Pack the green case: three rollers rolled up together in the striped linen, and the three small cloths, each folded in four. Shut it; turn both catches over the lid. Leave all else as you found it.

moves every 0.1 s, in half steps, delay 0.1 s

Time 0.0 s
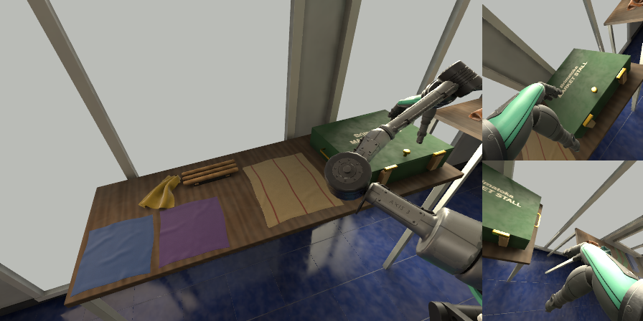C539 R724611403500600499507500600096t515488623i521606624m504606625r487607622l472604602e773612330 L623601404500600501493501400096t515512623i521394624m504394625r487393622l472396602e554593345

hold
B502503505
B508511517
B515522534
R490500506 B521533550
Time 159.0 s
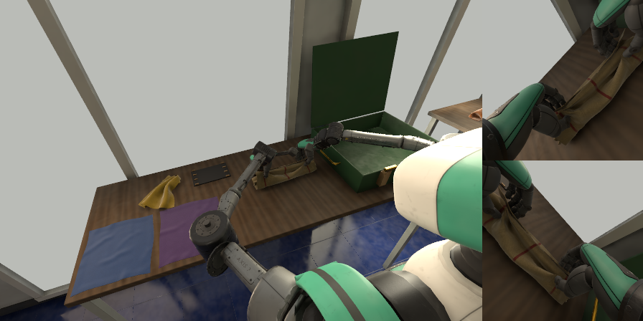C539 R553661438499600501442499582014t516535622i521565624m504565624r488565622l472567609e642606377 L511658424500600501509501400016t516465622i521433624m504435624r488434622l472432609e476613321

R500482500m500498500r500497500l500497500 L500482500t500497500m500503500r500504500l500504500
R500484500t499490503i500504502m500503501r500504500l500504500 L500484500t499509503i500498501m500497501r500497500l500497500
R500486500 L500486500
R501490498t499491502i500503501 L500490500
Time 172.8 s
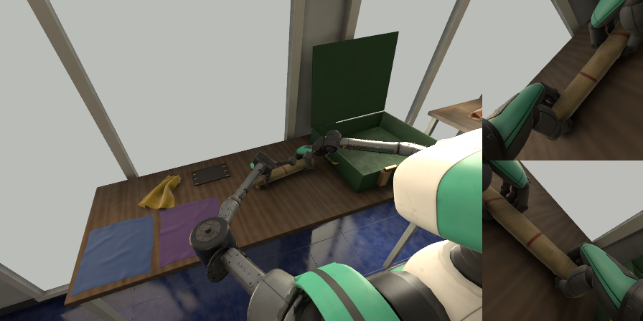C539 R552670440499600501442498582022t516531623i521570625m504567624r488569621l472567609e640611376 L510668423500600503509503400026t517474624i521430625m504436625r487438621l472436609e476618320

Rt499499500l500499500 Ll500501500
Rr500499500l500499500 Lt499500500i500503500
Rt500499500
hold
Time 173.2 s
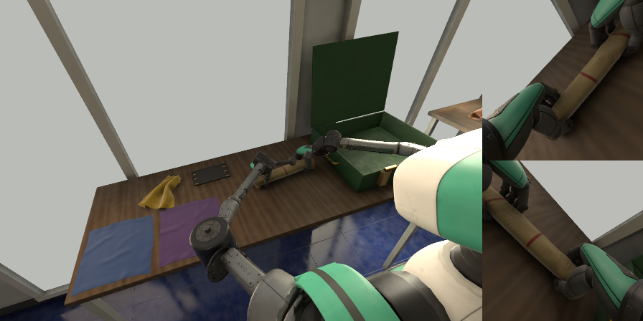C539 R552670440499600502442498582024t515529624i521570625m504567625r488569622l472566609e640611376 L510668423500600503509503400026t516474624i521430626m504436625r487439621l472437609e476618320

Rt500503500i500498500m500499500r500499500 Lt499495499i500504499
Rt500511497i500494499m500497499r500498499 Lt500489497i500508498m500503499
Rt501518495i500491498m500496499r500497499 Lt500482495i500511497m500505498
Rt501518495i500490498m500496499 Lt500480495i500511498
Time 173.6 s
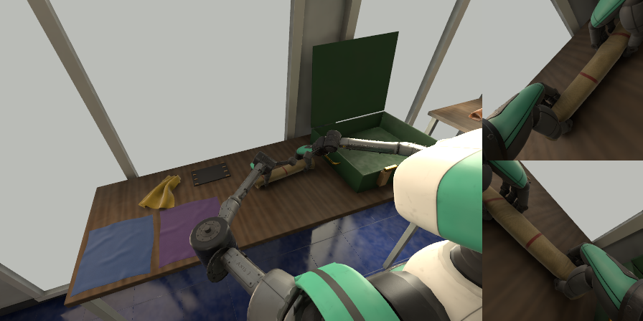C539 R552670439499600501442498582023t515530624i521569625m504566625r488568622l472566609e640611376 L510668423500600503509503400026t516475624i520431625m504437625r487439621l472437609e476618320

Li500511498
hold
Rt501514495i499490498m500495499r500499500l500498500 Lt500483495i500511497m501504499r500501500l500501500
hold
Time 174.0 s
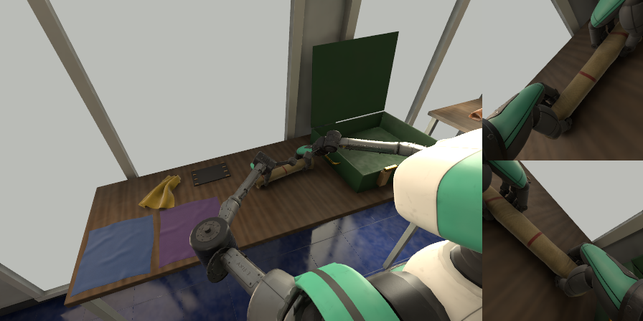C539 R552670439499600502442498582017t516535623i521568625m504566625r488566621l472566609e640611376 L510668423500600503509503400021t517471624i521432625m504438624r487439621l472437609e476618320

hold
Rm500496499r500499500
Rl500499500 L500502500m500504499l500501500
hold
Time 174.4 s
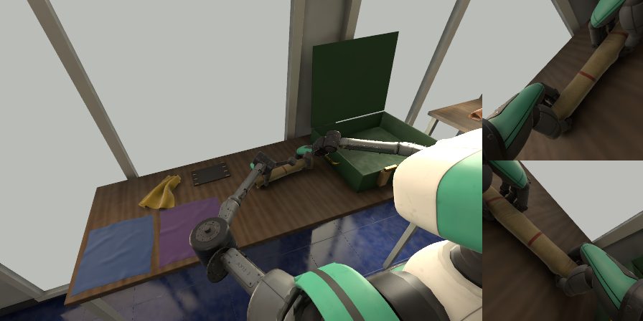C539 R552670439499600502442498582015t517536623i520567625m504564625r488565621l472564609e640611376 L510668423500600503509503400021t517471624i521433625m504438624r487440621l472438609e476618320

Rr500499500
hold
hold
Rr500499500 Li500510498m500505499
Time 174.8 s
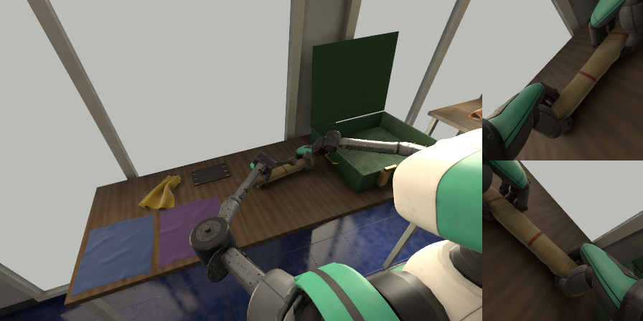C539 R552670439499600501442498582014t517536622i520567625m504564624r488564621l472564609e640611376 L510668423500600503509503400020t517471623i521433625m504438624r487440621l472438609e476618320

Lt499483495r500501500
hold
Rr500499500 Li500511498l500501500
Lt499482495r500501500
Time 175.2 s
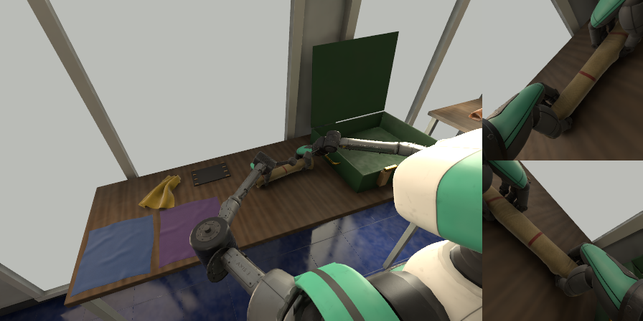C539 R552670439499600501442498582014t517536623i520567625m504564624r488564621l472563609e640611376 L510668423500600503509503400020t518471624i521433625m504438624r487440621l472438609e476618320

Li500511497
Rr500499500 Li500512497m500505499
hold
Rr500498500
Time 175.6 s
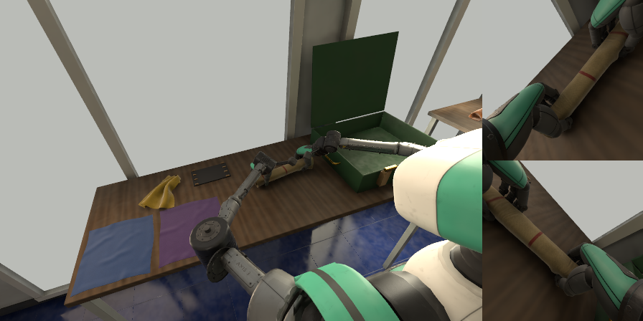C539 R552670439499600501442498582013t517537622i520566625m504564624r488563621l472563609e640611376 L510668423500600503509503400020t518471624i521433625m504439624r487441622l472439609e476618320

Rt500513496i500491498 Lt499481494
Lr500501500
Rr500498499 Lm500505498
hold
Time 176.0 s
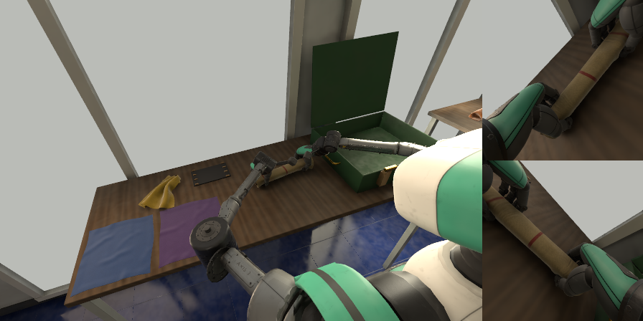C539 R552670439499600501442498582015t517535623i520567625m504564624r488563621l472564609e640611376 L510668423500600503509503400020t518471624i521434625m504439625r487441622l472439609e476618320

hold
Rr500499500
Lm500505500
Rm500498500l501498500 Lr500501500l500501500
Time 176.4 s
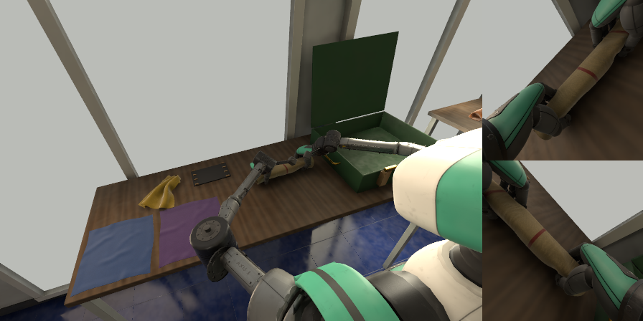C539 R552671440499600501443498582010t517538622i520566624m504562624r488561621l472564609e640611377 L510668423500600503509503400009t518464622i521437624m504442623r487442622l472439609e476618320

R501498498r500499500 L501498498
R500494500 L500494500i500509498l500501500
R499490502 L500488500m500502500l500501500
R499484502i500491498r500499500 L500484500t499488496
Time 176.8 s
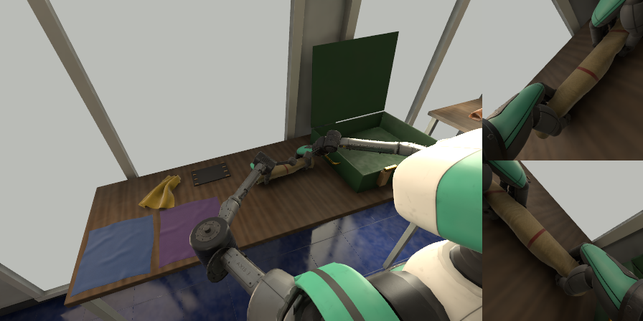C539 R552670440499600501443499582010t517538622i520566624m504561624r488561621l473563609e641611377 L510668423500600503510503400008t518464622i521437624m504444623r487443622l472440609e476618320

R500480500 L501480498r500501500
R501480498t500512496r500498500 L501482498l500501500
R501482498 L500482500
R500482500 L500484500
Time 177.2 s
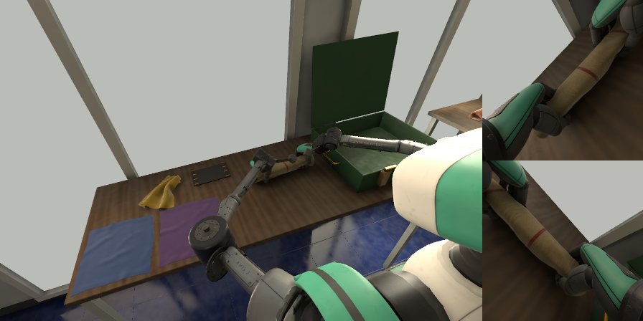C539 R552667440499600501443498582010t517538622i521566624m504561624r487560621l473563610e641609377 L510665423500600503510503401008t518464622i521437624m504445623r487443622l472441609e476616320

R500482500r500498499 L500484500
R498484499 L499486497i500510498
R498488499 L501488498t499487496
R500490500 L501492498
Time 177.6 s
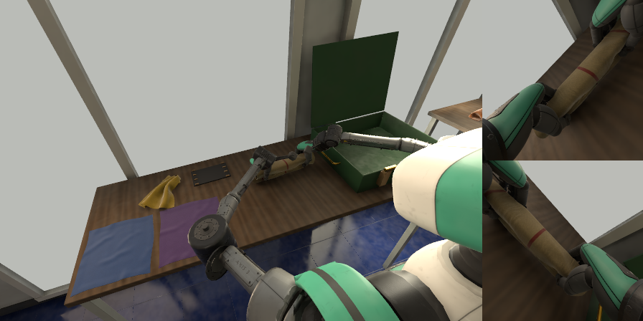C539 R552664440499600501443498582010t517538622i521566624m504561624r487559621l473563609e641608377 L510662423500600503510503401008t518464622i521437624m504445623r487443622l472442609e475616320

hold
Lm500501500r500501500
Rm500499499 L500498500
hold
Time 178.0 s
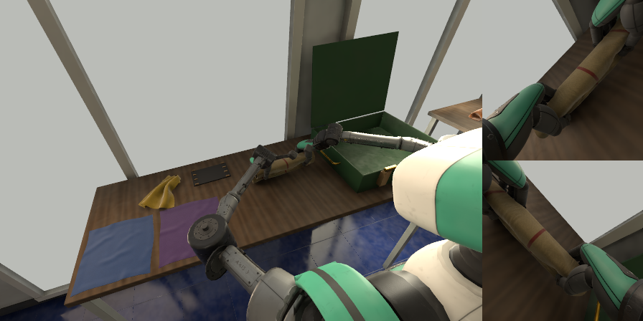C539 R552663440499600501442498582010t517538622i521566624m504560624r487559621l473563609e641608377 L510661423500600503510503401008t518464622i521437625m504445624r487444622l472442609e475615320

Ll500501500
Rm500499500
hold
R501496498 L501496498
R501490498 L501490498
R500482500 L501482498
R500476500 L501476498
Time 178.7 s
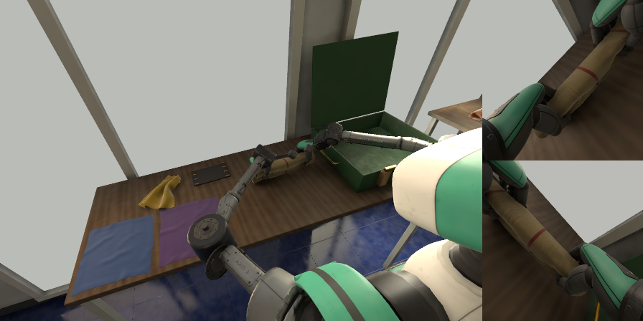C539 R552663440499600501443498582010t517538622i521566624m504560624r487559621l473563609e641608377 L510660423500600503510503401007t518464622i521437625m504446624r487444622l473443609e475615320

R499472497 L501474498
R499470497 L501472498
R500472500 L501472498
R500474500 L500474500
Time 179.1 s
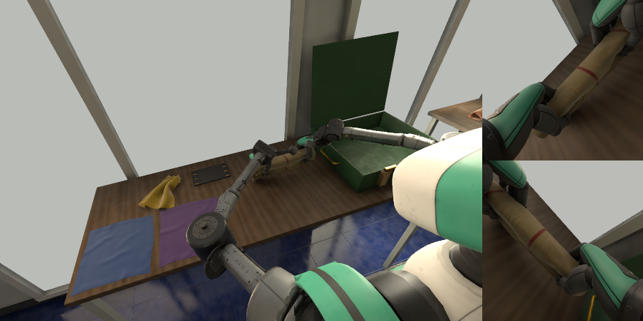C539 R552657440499600501443498582010t517538622i521566624m504560624r487559621l473563609e642605377 L510655423500600503510503401007t518464622i521437625m504446624r487444622l473443609e475613320

R500480500 L500480500e499484502
R500484500 L500484500
R498488499 L501490498
hold
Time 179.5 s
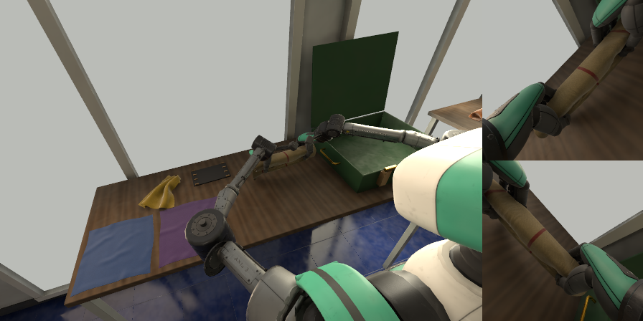C539 R552654440499600501443498582010t517538622i521566624m504560624r487559621l473563609e642604377 L510651423500600503510503401007t518464622i521437625m504446624r487444622l473443609e475611321

L501498498
hold
R501498498
hold
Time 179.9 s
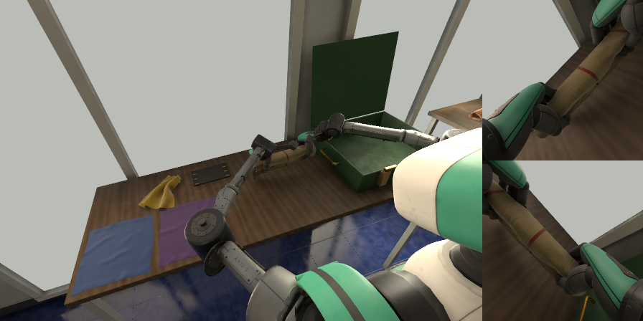C539 R552653440499600501443498582010t517538622i521566624m504560624r487559621l473563609e642604377 L510651423500600503510503401007t518464622i521437625m504446624r487444622l473443609e475611321

hold
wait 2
R500490500 L501488498
R500478500 L501478498
R500462500 L500464500
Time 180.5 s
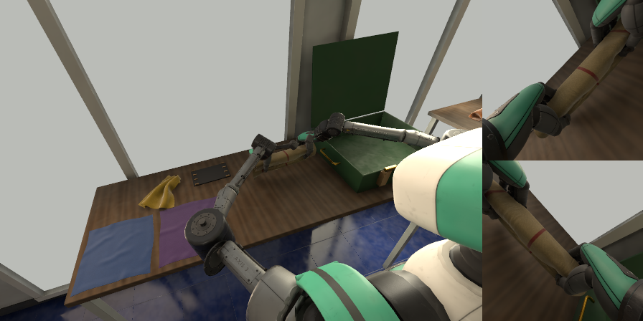C539 R552652440499600501443498582010t517538622i521566624m504560624r487559621l473563609e642603377 L510649423500600503510503401007t518464622i521437625m504446624r487444622l473443609e475610321

R501454498 L501456498
R499450497 L501450498
R499450497 L500448500
R498450499 L500450500
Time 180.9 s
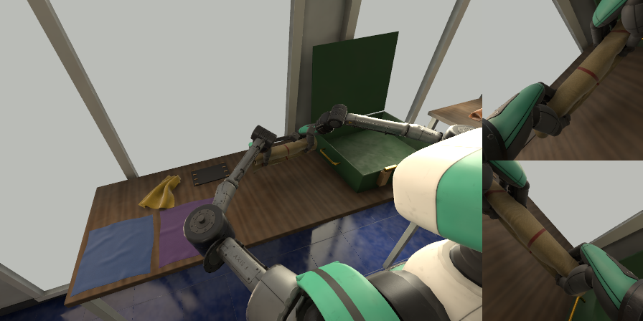C539 R552644440499600501443498582010t517538622i521566624m504560624r487559621l473562609e642600377 L510641423500600503510503401007t517464622i521437625m504446624r487444622l473443609e475608321

R500448500 L500450500
R501454498 L501454498
R501460498 L501460498
R500470500 L501468498
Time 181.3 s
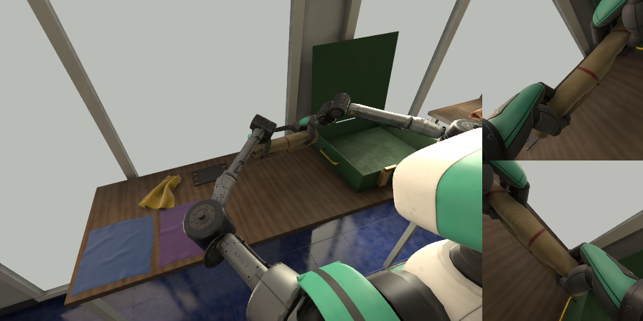C539 R552634440499600501443498582010t517538622i520566624m504560624r487559621l473562609e641597377 L510632423500600503510503401007t517464622i521437625m504446624r487444622l473443609e476604322

R500478500 L500478500
R500488500 L500488500
hold
hold
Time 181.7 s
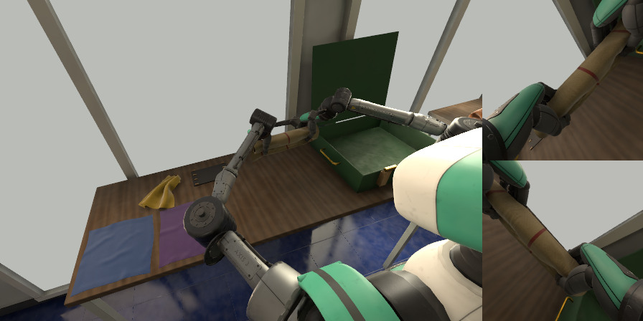C539 R552631440499600501443499582010t517538622i520566624m504560624r487559621l473562609e640595377 L510629423500600503510503401007t517464622i521437625m504446624r487444622l473443609e476602323

hold
hold
L501498498
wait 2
L501498498499504502500 B500498500
B501492500
B502482500
R504498500500498500500 L507500500500502500500 B502472500
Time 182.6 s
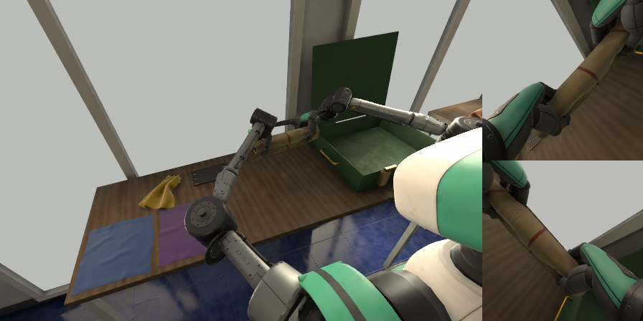C539 R554631441499600501443499582010t517538622i520566624m504560624r487559621l473562609e643595378 L512628424500600503509503400007t518464622i521437625m504446624r487444622l473443609e479602324

B503463500
L509498501 B504455500
L504496500 B504447500
B504441500
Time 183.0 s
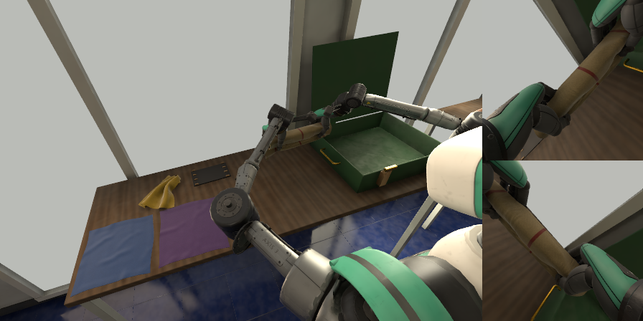C539 R571631448499600501442499582010t517538622i520566624m504560624r487559621l473562609e659595385 L529629431500600503509503400007t518464622i521437625m504446624r487444622l473443609e495602331

B505436500
B506432500
B506428500
B506427499
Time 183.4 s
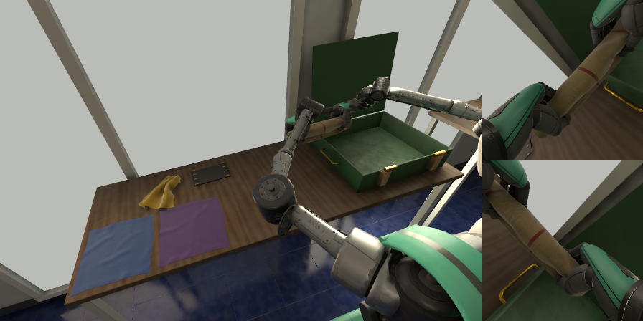C539 R596631458499600501443499582010t517538622i520566624m504560624r487559621l472562609e684595396 L554628442500600503509503400007t518464622i521437625m504446624r487444622l473443609e520602341

B506427499
B506429500
B506431500
B505436500
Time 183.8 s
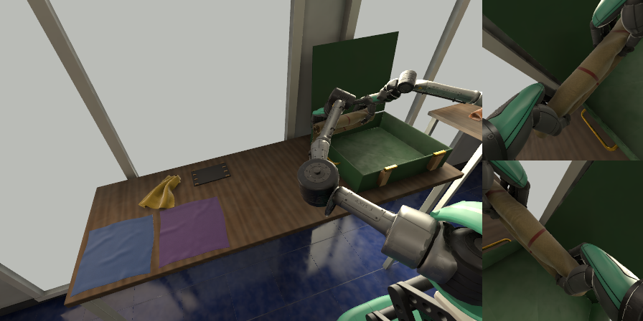C539 R623631470499600501443499582010t517538622i520566624m504560624r487559621l472562609e711595407 L581628453500600503509503400007t518464622i521437625m504446624r487444622l473443609e546602353

B505442500
B504449500
B504456499
B503464500
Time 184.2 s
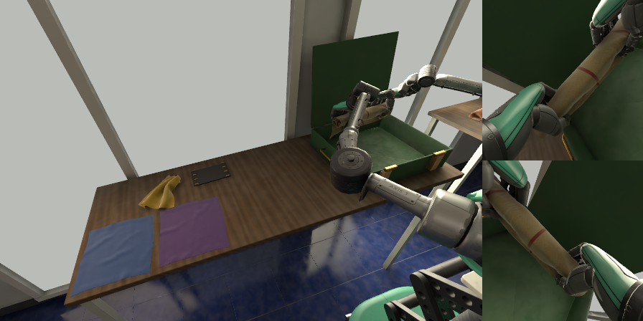C539 R643631478499600501443499582010t517538622i520566624m504560624r487559621l472562609e730595415 L601629462500600503509503400007t518464622i521437625m504446624r487444622l473443609e566602361

B502473500
B501483500
hold
hold
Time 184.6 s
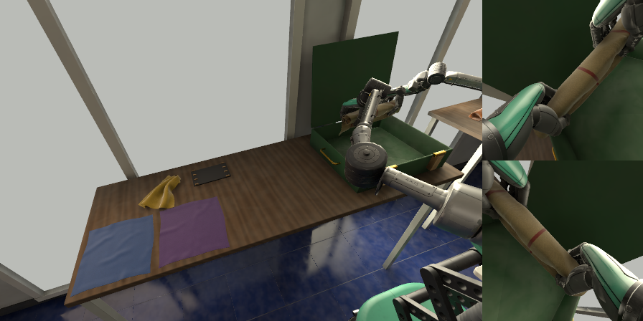C539 R651631481499600501443498582010t517538622i520566624m504560624r487559621l472562609e738595418 L608628465500600503509503400007t518464622i521437625m504446624r487444622l473443609e573602364

hold
hold
hold
hold
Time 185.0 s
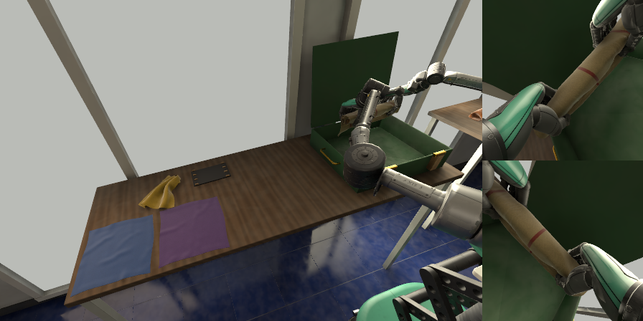C539 R649631481499600501443499582010t517538622i520566624m504560624r487559621l472562609e738595418 L607629464500600503509503400007t518464622i521437625m504446624r487444622l473443609e573602364

hold
hold
hold
hold
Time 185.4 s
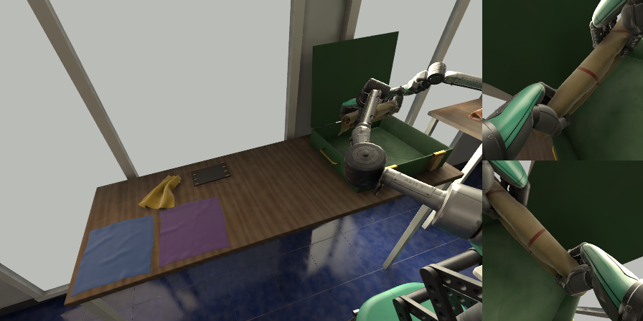C539 R650631481499600501443499582010t517538622i520566624m504560624r487559621l472562609e738595418 L607629464500600503509503400007t518464622i521437625m504446624r487444622l473443609e573602364

hold
R501504498 L501506498
R502512497 L502514497
R503524495 L503524495
R505530496 L506530494
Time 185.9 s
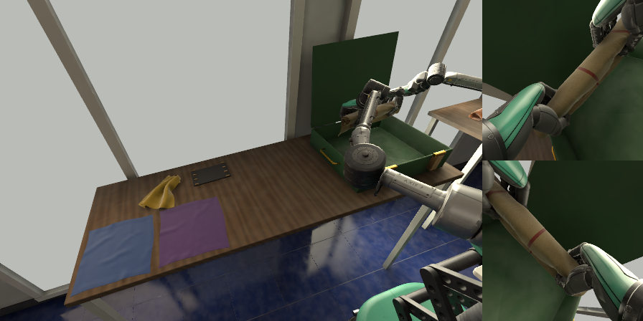C539 R650633481499600501443499582010t517538622i520566624m504560624r487559621l473562609e738596418 L608630464500600503509503400007t518464622i521437625m504446624r487444622l473443609e573603364

R506534497 L506534494
R507534495 L506534494
R506532494 L506532494
R506532494 L506534494
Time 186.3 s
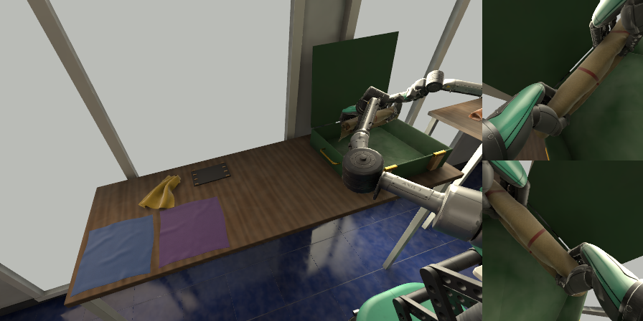C539 R651639480499600501442499582010t517538622i520566624m504560624r487559621l473562609e740598418 L608636463500600503509503400007t518464622i521437625m504446624r487444622l473443609e572606363

R505534496 L506534494
R505534496 L506534494
R505534496 L506534494
R506534494 L506534494
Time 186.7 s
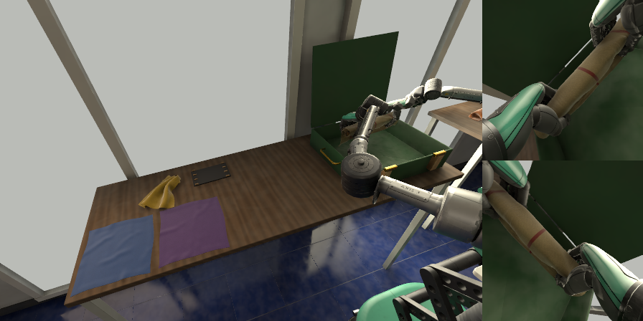C539 R652646479499600501443499582010t517538622i520566624m504560624r487559621l473562609e742601418 L609643463500600503509503400007t518464622i521437625m504446624r487444622l473443609e572609362

R505534496 L506534494
R504532500 L504532498e498508496
R501534503 L502534501
R499532506 L499534506
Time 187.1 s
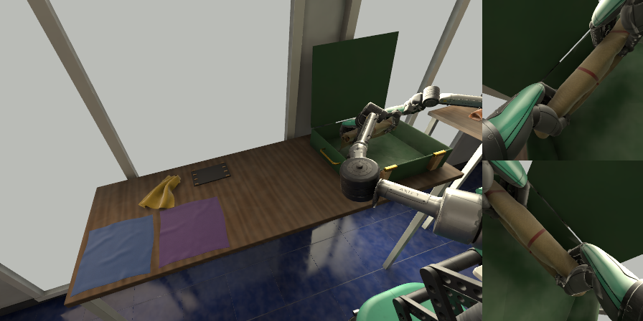C539 R653653478499600501442499582010t517538622i520566624m504560624r487559621l473562609e743604417 L610651462500600503509503400007t518464622i521437625m504446624r487444622l473443609e571612361

R497532510 L498532508
R498530512 L496530511
R495528518 L494528515
R493522521 L494524519
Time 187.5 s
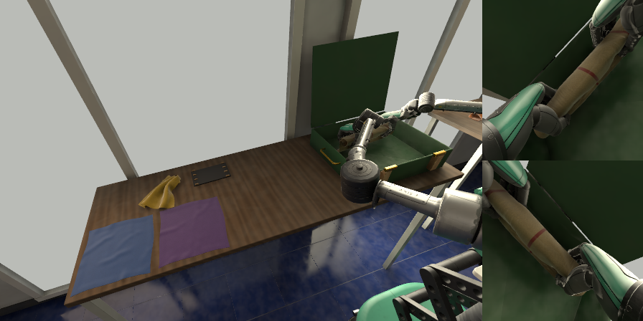C539 R652660480499600501442499582010t517538622i520566624m504560624r487559621l473562609e740607418 L610658464500600503509503400007t518464622i521437625m504446624r487444622l473443609e573615362

R493518524 L493520521
R494514522 L493514521
R495510518 L493510517
R496506511 L496506511
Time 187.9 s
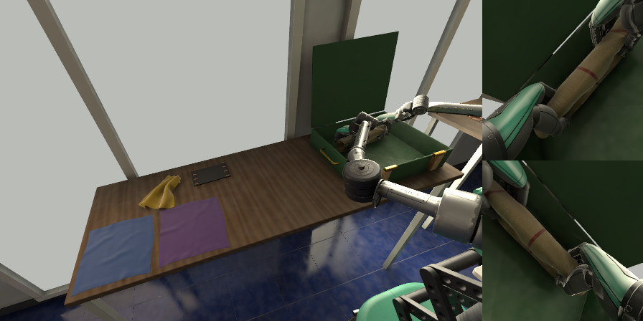C539 R651665485499600501442499582010t517538622i521566624m504560624r487559621l473562609e736609418 L608662469500600502509502400007t518464622i521437625m504446624r487444622l473443609e576616365

hold
R501498503
hold
hold
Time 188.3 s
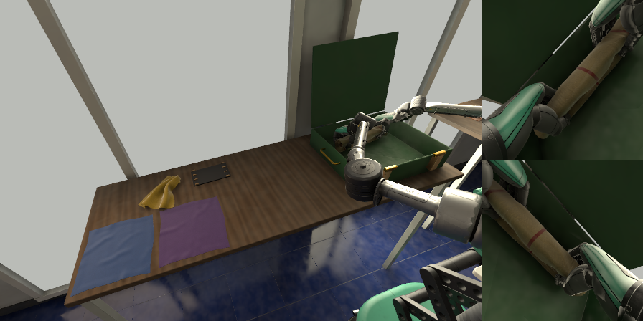C539 R650665486499600501442499582010t517538622i521566624m504560624r487559621l473562609e735609418 L608663470500600503509503400007t518464622i521437625m504446624r487444622l473443609e577616365

hold
R499498502 L499500502
R500500504 L497500505
R498502508 L496502507
R496504511 L497502510
R495504513 L496504511
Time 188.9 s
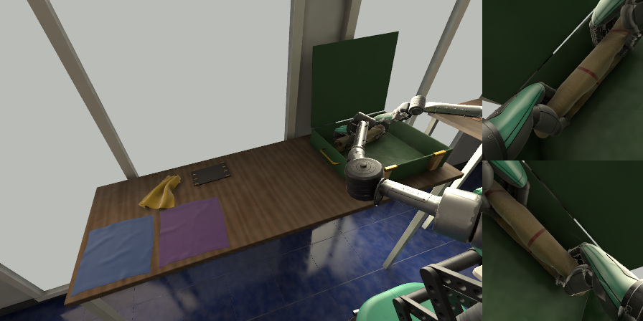C539 R650666487499600501442499582010t517538622i521566624m504560624r487559621l473562609e733610418 L607663471500600503509503400007t518464622i521437625m504446624r487444622l473443609e578617366

R496504511 L496504511
R496502511 L497504510
R497502510 L495502509
R498500508 L496502507
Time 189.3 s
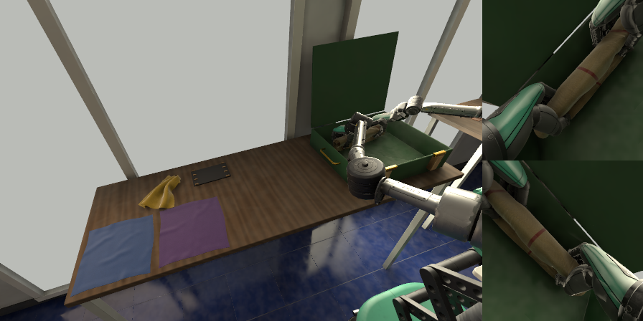C539 R649667490499600501442499582010t517538622i521566624m504560624r487559621l473562609e731610418 L607664473500600502509502400007t518464622i521437625m504446624r487444622l473443609e580617368

R500500504 L498500503
R501500503
hold
hold
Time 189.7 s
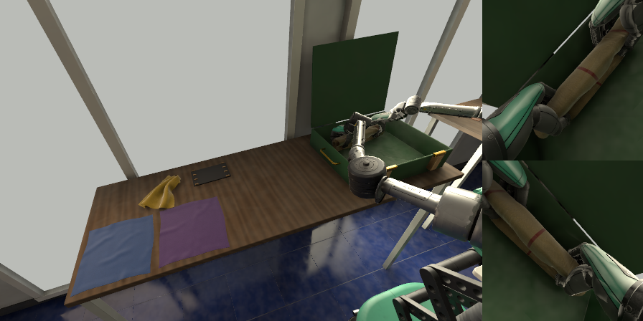C539 R649667491499600501442499582010t517538622i521566624m504560624r487559621l473562609e730610418 L606665474500600503509503400007t518464622i521437625m504446624r487444622l473443609e580617368

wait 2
R500498500500502500500t500509497i500493499m500501500r500501500l500501500 L500500500500500500500t499490497i499508498m500498500r500498500l500498500
Rt499496500i500501500m500508501r500509501l499508500 Lt498502500i500499500m500489501r500490501l499490501
Rt498482502i500510501m500516501r500514501l500512501 Lt497517502i500488501m500483502r500481501l499484501
Rt498478502i500512501m500516501r500518500l500513500 Lt497521502i500485501m500480501r500480500l499482500
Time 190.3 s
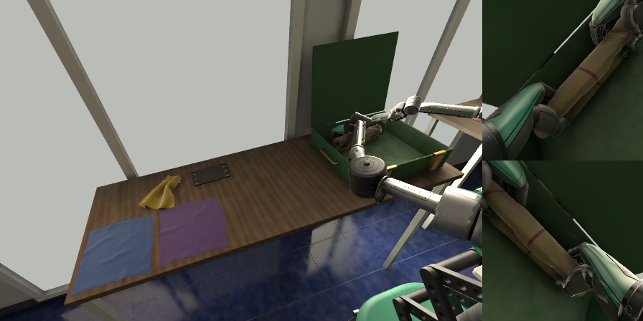C539 R649667491499600501443499582016t517535622i521567625m504565624r487565622l472567610e730610418 L606665475500600502510502400014t517466622i521435625m504439624r487438622l472436610e581617368

Rt499479501i500512500r500511500l501512499 Lt498521501i500486500m500485500l500485499
Rt499487500i500507500m500505500r500506500 Lt499512500i500493500m500492500r500493499l501491499
R501500498t500496500i500502500 Lt500503500i500499500
Rt500501500i500499500l500501500 Lt500499500
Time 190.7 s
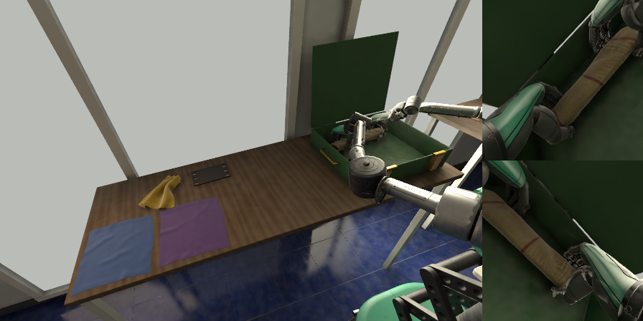C539 R649667491499600501443499582054t515511624i521581625m504579625r487579622l473582609e730610418 L606665474500600503509503400053t515488624i521420625m504421625r487420622l472418609e580617368

Rt500503500 Lt500497500
hold
hold
hold
